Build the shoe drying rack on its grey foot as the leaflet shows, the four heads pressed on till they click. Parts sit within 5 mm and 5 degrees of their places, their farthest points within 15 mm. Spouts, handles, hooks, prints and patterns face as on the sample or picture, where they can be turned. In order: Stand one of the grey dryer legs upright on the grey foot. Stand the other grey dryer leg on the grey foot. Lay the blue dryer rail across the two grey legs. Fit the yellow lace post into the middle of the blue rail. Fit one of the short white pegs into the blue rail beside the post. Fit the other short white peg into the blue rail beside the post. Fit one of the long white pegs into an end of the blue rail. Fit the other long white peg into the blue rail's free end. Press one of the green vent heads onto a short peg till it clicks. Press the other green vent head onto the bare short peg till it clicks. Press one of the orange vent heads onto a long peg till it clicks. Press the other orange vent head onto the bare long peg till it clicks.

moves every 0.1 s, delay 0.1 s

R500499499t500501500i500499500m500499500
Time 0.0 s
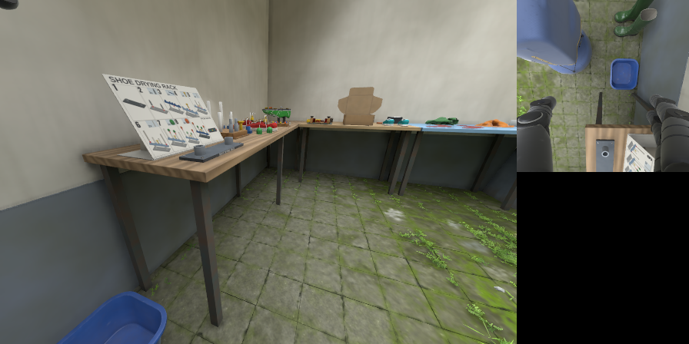C520 R421477307500600500408500540152t500408677i515590678m485590678e525438252 E523520

Rt500509500i500491500m500491500
R500497499t500512500i500488500m500488500
Rt500511500i500489500m500489500
Rt500509499i500490499m500490499
Rt500507500i500489500m500489500
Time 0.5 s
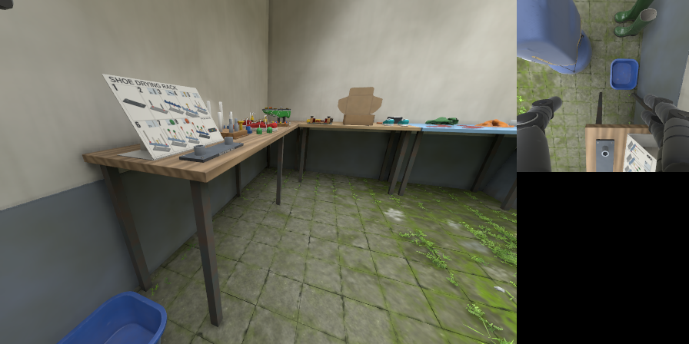C520 R421477307500600500408500540135t500420677i515578679m485578679e526438253 E523520

Rt500506500i500489500m500489500
Rt500506500i500489500m500489500
Rt500507500i500489500m500489500
Rt500507500i500489500m500489500
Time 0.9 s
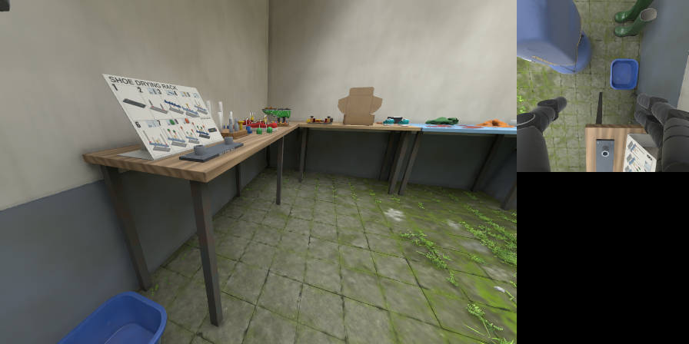C520 R421477307500600500408500540113t500429677i515564678m485564678e526438253 E523520

R500498498t500508500i500489500m500489500
Rt500508500i500489500m500489500
Rt500509500i500488500m500488500
Rt500509500i500488500m500488500
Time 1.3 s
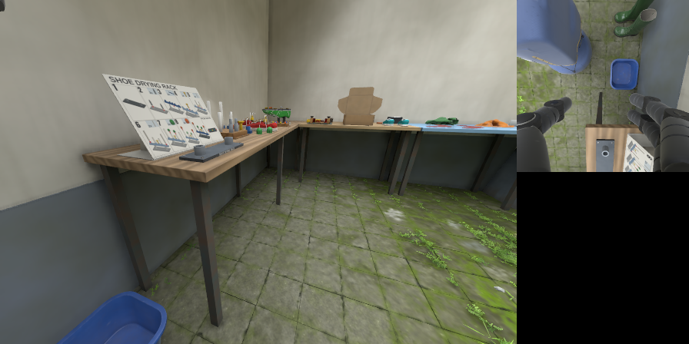C520 R421477307500600500408500540091t500438677i515552678m485552678e526438253 E523520

Rt500509500i500488500m500488500
Rt500509500i500488500m500488500
Rt500510500i500488500m500488500
Rt500511500i500489500m500489500
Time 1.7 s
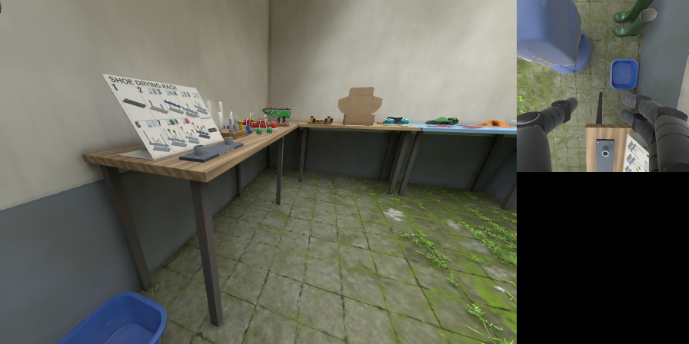C520 R421477307500600500408500540067t500448677i515538678m485538678e526438253 E523520

Rt500512500i500494500m500494500
Rt500512500i500496500m500496500
R499497499t500513500
R499493499t500506499i500494499m500494499e500494500
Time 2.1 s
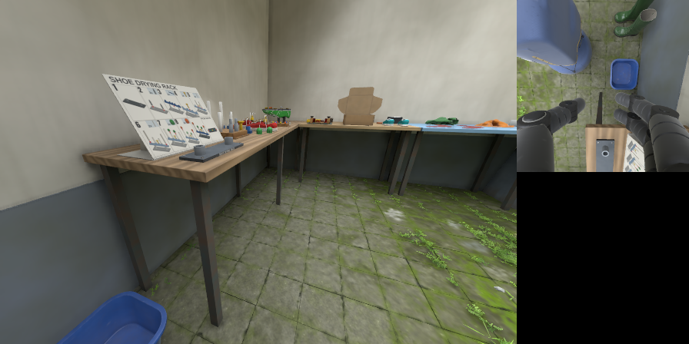C520 R421477307500600500408500540045t500462677i515530678m485530678e526438253 E523520

R500489499t500519494i500484495m500484495e500488499
R500486498t500507498i500496499m500496499e500484499
R500483499t500500501i500504501m500504501e500483500
R500479499e500481501
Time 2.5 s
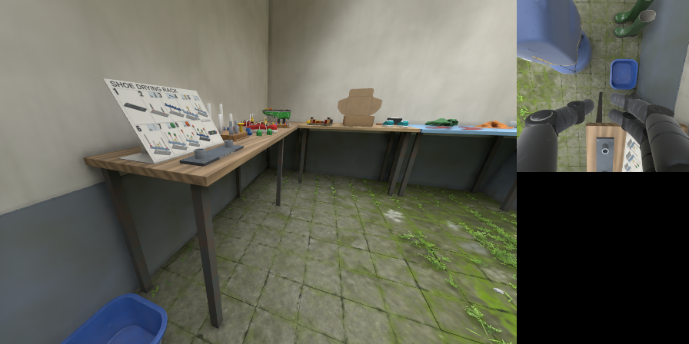C520 R420477307500600500408500540021t500476674i515520676m485520676e526437253 E523520

R500475499t500495502e501480503
R500473499e501480503
R500475499e500480502
R499478499i500501500m500501500e500480501
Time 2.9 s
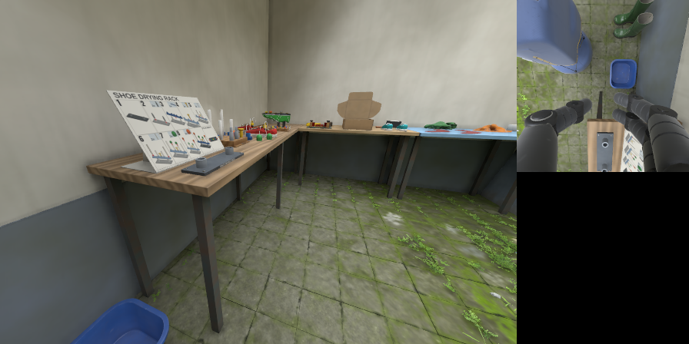C520 R421475307500600500408500540035t500470677i515528678m485528678e526437254 E523520

R499479499e500480501
R500479499e500480501
R500480499e500479500
R500479499e500479500
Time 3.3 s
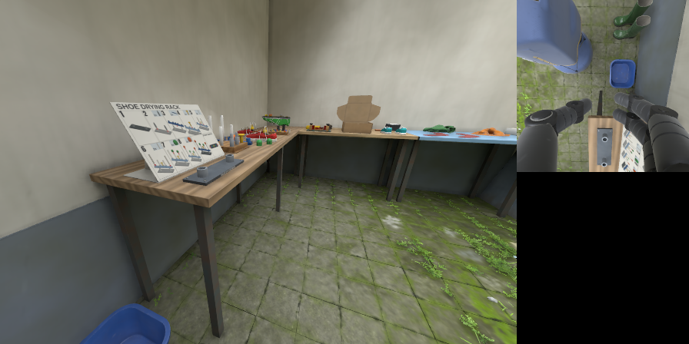C520 R421475307500600500408500540036t500470677i515528678m485528678e526437254 E523520

R500478498e500479500
R500478498e500479500
R500478499e500479501
R500479499e500479501
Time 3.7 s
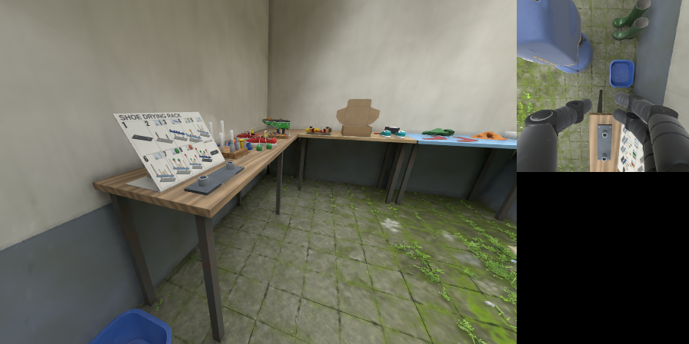C520 R421475307500600500408500540036t500470677i515529678m485529678e526437254 E523520

R500478499e500479501
R500478499e500479500
R499479499e500479500
R499478499e500479501
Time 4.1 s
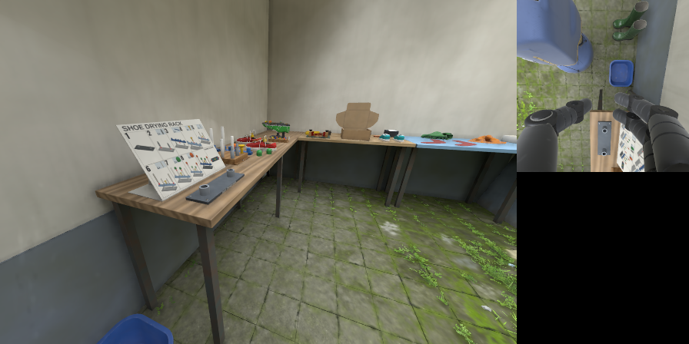C520 R421475307500600500408500540036t500470677i515529678m485529678e526437254 E523520

R500478499e500478500
R500478499e500478500
R500477498e500479500
R500478498e500480500
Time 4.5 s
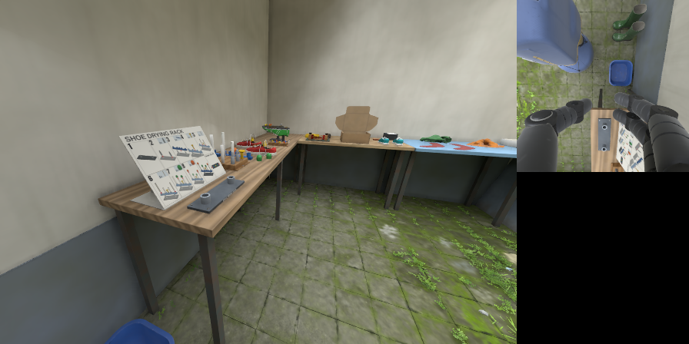C520 R420475307500600500408500540036t500470677i515529678m485529678e526437253 E523520

R500479499e500480501
R500479499e500479501
R499478499e500479500
R500479498e500480500
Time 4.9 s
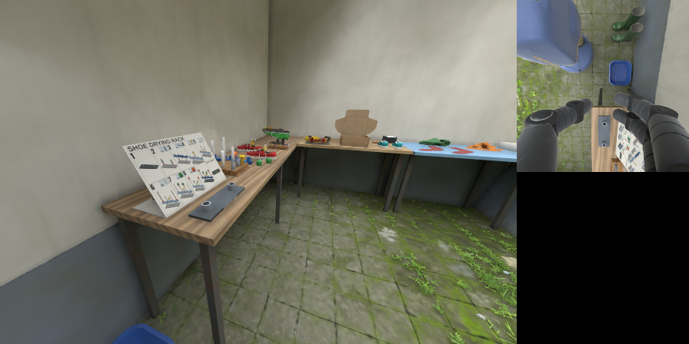C520 R421475307500600500408500540036t500470677i515529678m485529678e526437253 E523520

R500479498e500480501
R500479499e500479501
R499478499e500479500
R499479499e500480500
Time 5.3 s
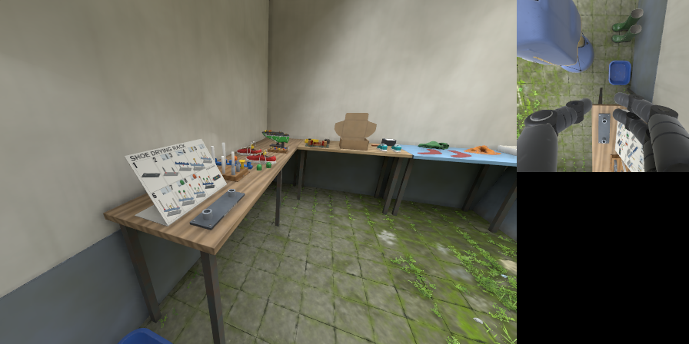C520 R421475307500600500408500540036t500470677i515529678m485529678e526437253 E523520

R500478498e500480501
R500480499e500479500
R500483499e500478498
R500487498e499481497
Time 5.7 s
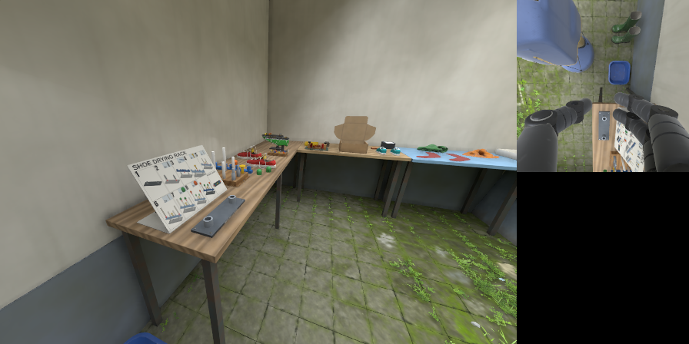C520 R420476307500600500408500540036t500470677i515529678m485529678e526437253 E523520

R500490498e500488498
R500494499e500495501
hold
hold
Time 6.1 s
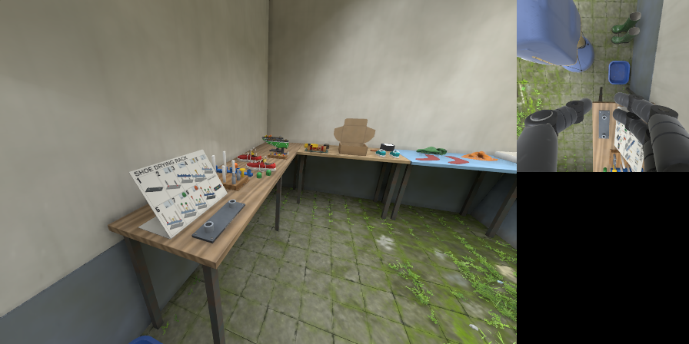C520 R421477307500600500408500540036t500470677i515529678m485529678e525438252 E523520

hold
hold
R500498498
R500495498e500497500
R500491499e500492500
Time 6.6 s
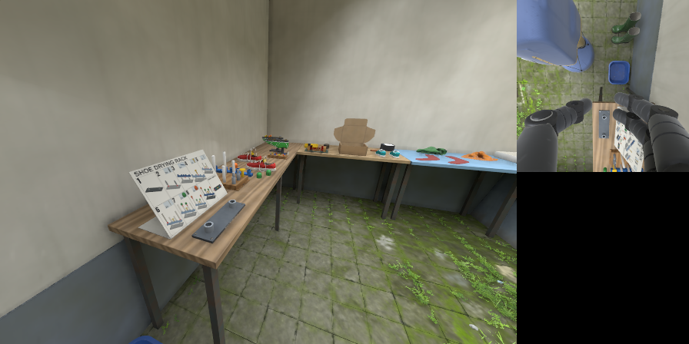C520 R421477307500600500408500540036t500470677i515529678m485529678e526438252 E523520

R500487499e500488501
R499484498e500485501
R499481498e500482501
R500477499e500480502
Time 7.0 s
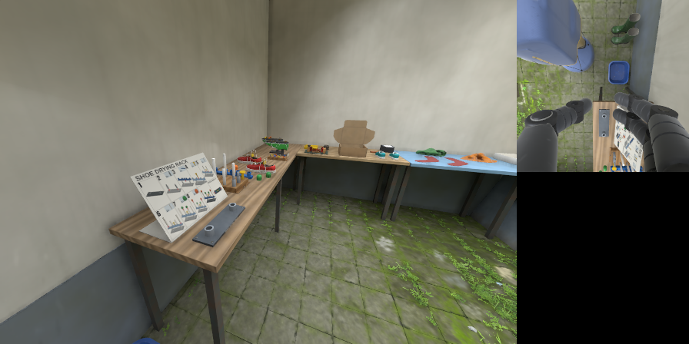C520 R420476307500600500408500540036t500470677i515529678m485529678e525438253 E523520

R500474499e501480503
R500473499e501480503
R500475498e501480502
R500478498e500480501
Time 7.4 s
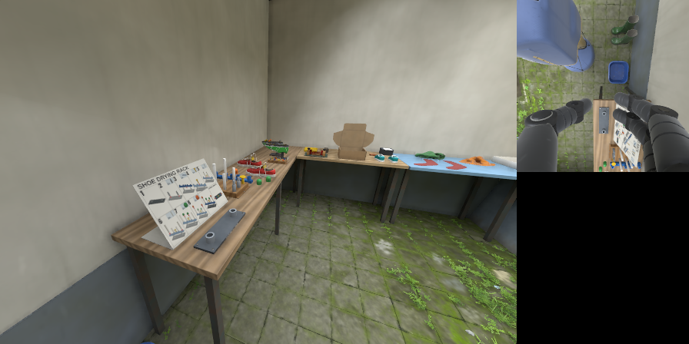C520 R421475307500600500408500540036t500470677i515529678m485529678e526438253 E523520

R499481498e500480500
R499480499e500480501
R500478499e500480501
R500479499e500480501
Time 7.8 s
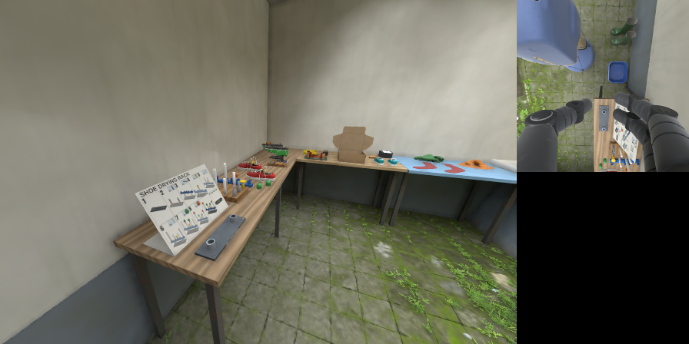C520 R420475307500600500408500540036t500470677i515529678m485529678e526438253 E523520

R500480498e500479500
R500478498e500479500
R500478498e500479500
R500478498e500480501
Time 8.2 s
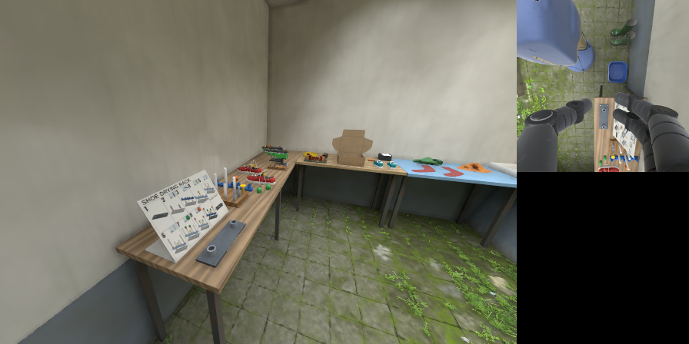C520 R421475307500600500408500540036t500470677i515529678m485529678e526438253 E523520

R500478499e500480501
R499479499e500480501
R499480499e500480501
R500480498e500480500
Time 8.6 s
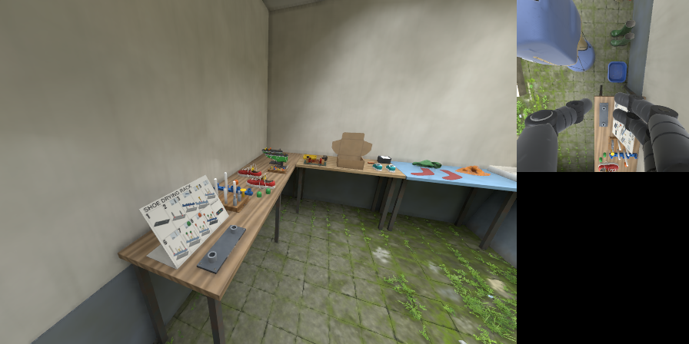C520 R420475307500600500408500540036t500470677i515529678m485529678e526438253 E523520

R500478498e501480501
R500478498e500480501
R500479499e500480500
R500479499e500480501
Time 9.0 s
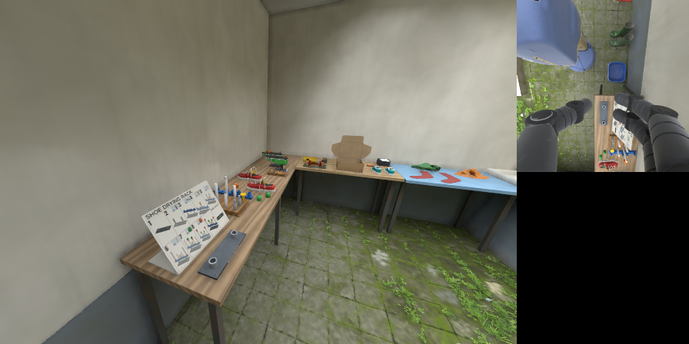C520 R421475307500600500408500540036t500470677i515529678m485529678e526438253 E523520

R499479498e500479501
R499478498e500479501
R500478498e500479501
R500479498e500479500
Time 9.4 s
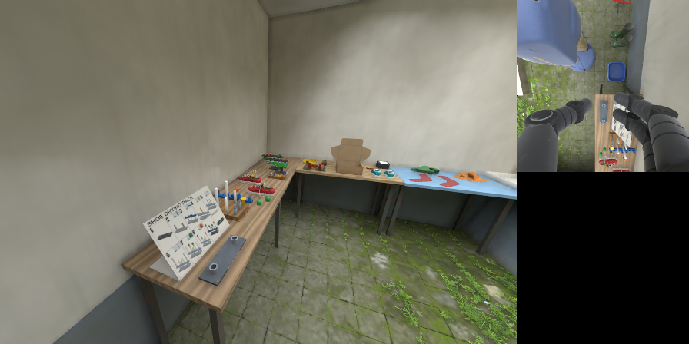C520 R420475307500600500408500540036t500470677i515529678m485529678e526438253 E523520

R500479499e500479500
R500478499e500479501
R500477498e500479501
R500478498e500479501
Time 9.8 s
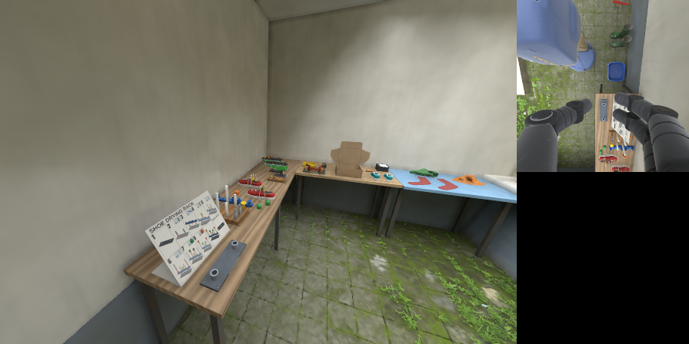C520 R421475307500600500408500540036t500470677i515529678m485529678e526438253 E523520

R500478498e500479500
R499480498e500479499
R499483498e499479498
R500487498e499482498
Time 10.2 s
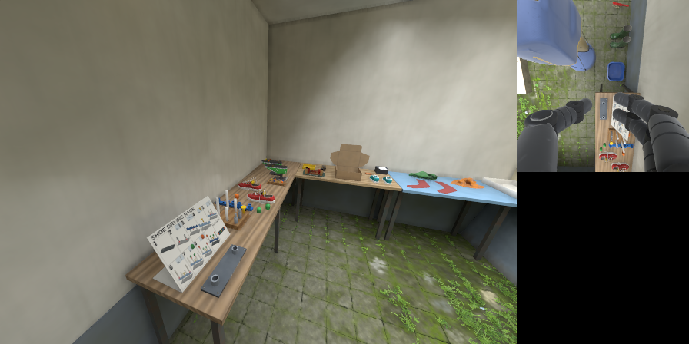C520 R420476307500600500408500540036t500470677i515529678m485529678e526438253 E523520

R500491498e500488499
R500495499e500495501
hold
R500498499
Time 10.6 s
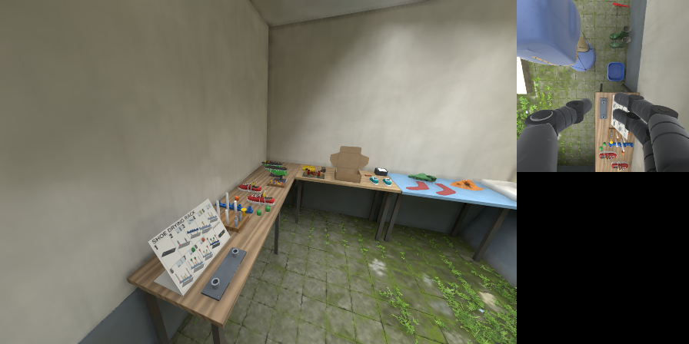C520 R421477307500600500408500540036t500470677i515529678m485529678e525438252 E523520

hold
hold
hold
B501499501
B504496505
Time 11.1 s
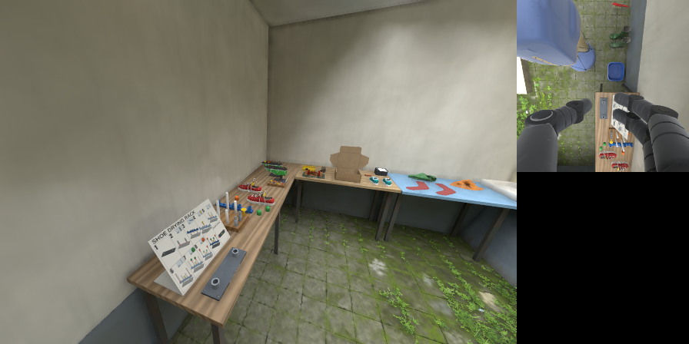C520 R420477307500600500408500540036t500470677i515529678m485529678e526438252 E523520

B507492511
B511488516
B515485521
B519481526
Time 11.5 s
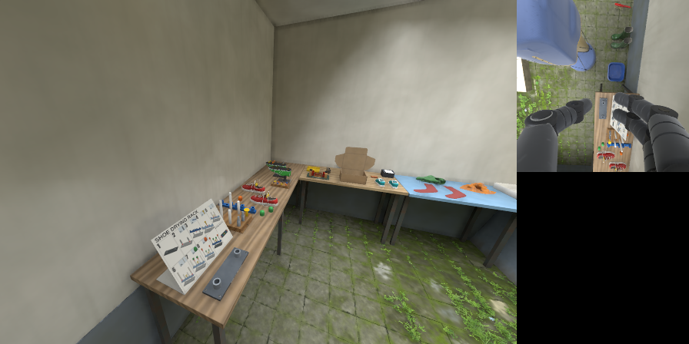C520 R421477307500600500408501540036t500470677i515529678m485529678e526438253 E523520

B522477532
B526474536
B530471541
B533467545
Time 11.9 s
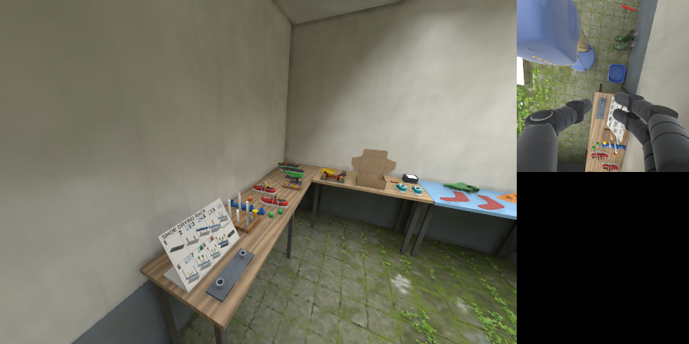C520 R421477307501600500408500540036t500470677i515529678m485529678e526438253 E523520

B535464550
B538462553
B542460557
B545457560
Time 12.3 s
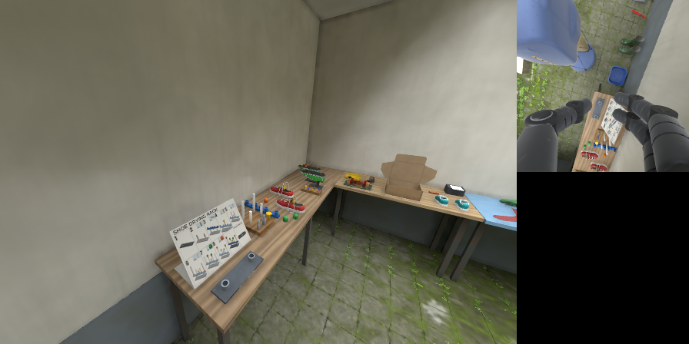C520 R421477307500600500408500540036t500470677i515529678m485529678e526438253 E523520

B547455563
B548454566
B550452568
B552451570
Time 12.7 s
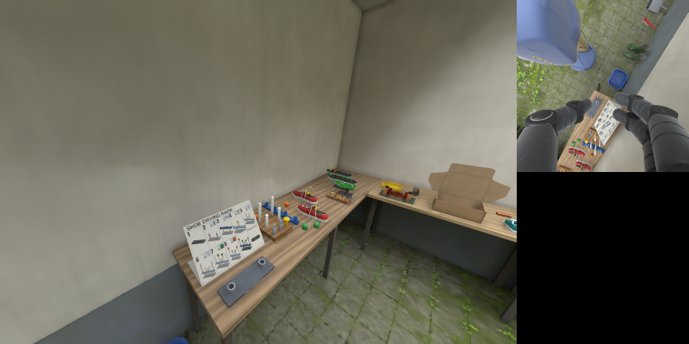C520 R421477307500600500408500540036t500470677i515529678m485529678e526438253 E523520

B553450572
B554449573
B554448574
B555448574
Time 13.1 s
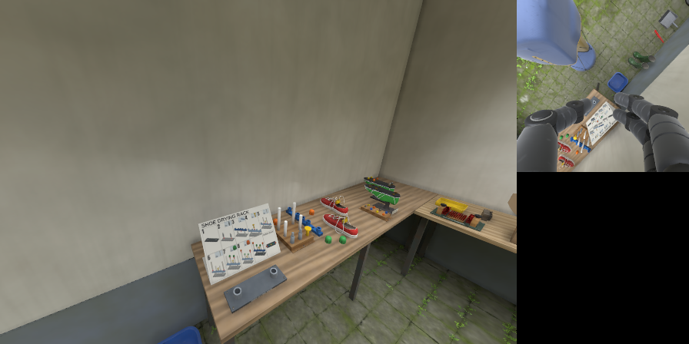C520 R421477307500600500408500540036t500470677i515529678m485529678e525438253 E523520

B555448574
B554449573
B554450572
B553450571
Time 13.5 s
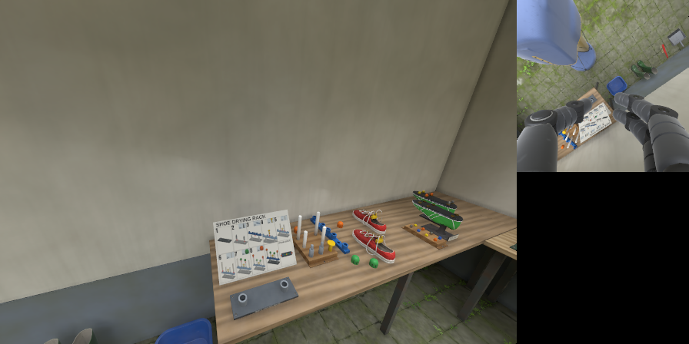C520 R421477307500600500408500540036t500470677i515529678m485529678e525438253 E523520

B552451570
B550452568
B548454566
B546456563
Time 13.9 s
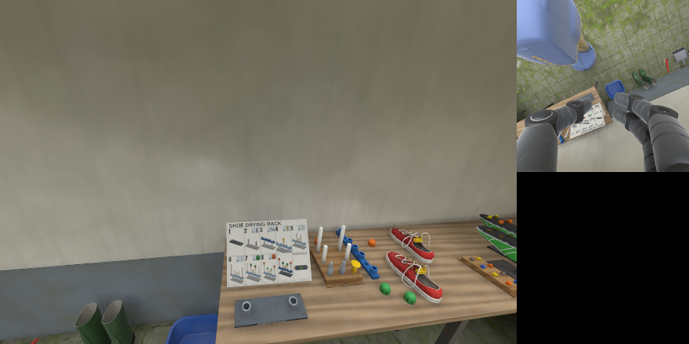C520 R421477307500600500408500540036t500470677i515529678m485529678e525438252 E523520

B544458560
B541460556
B538462552
B536465549
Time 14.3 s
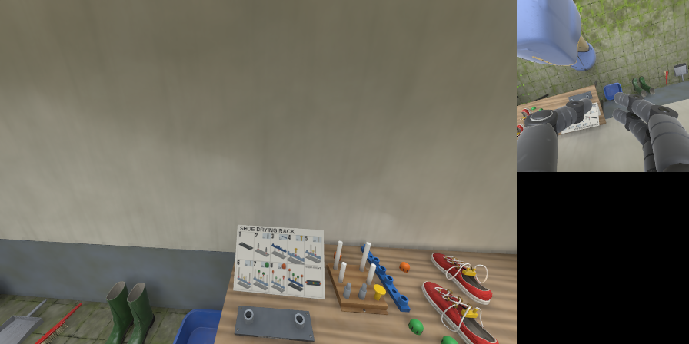C520 R421477307500600500408500540036t500470677i515529678m485529678e525438252 E523520

B533468545
B529471540
B525474535
B522478531
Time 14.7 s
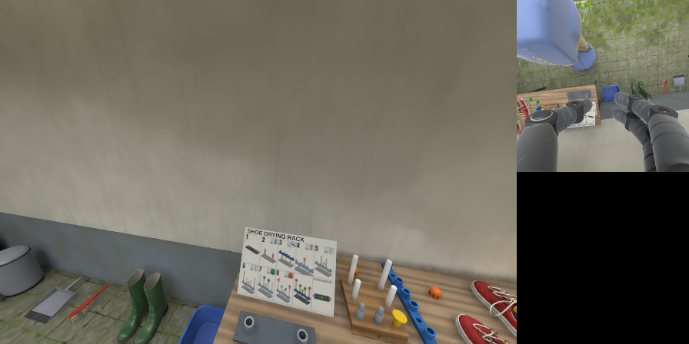C520 R420477307500600500408500540036t500470677i515529678m485529678e525438252 E523520

B518482526
B515485520
B511488515
B507492510
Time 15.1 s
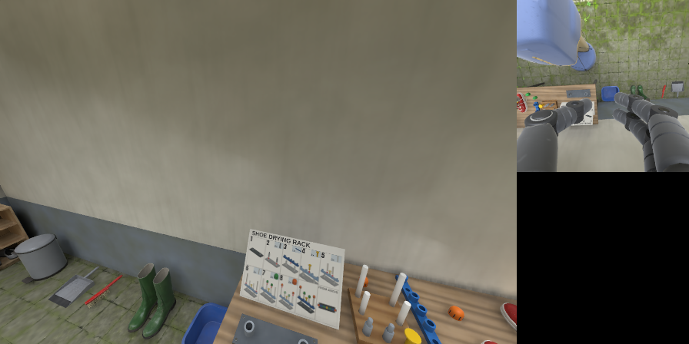C520 R420477306500600500408500540036t500470677i515529678m485529678e525438252 E523520

hold
hold
hold
E495504
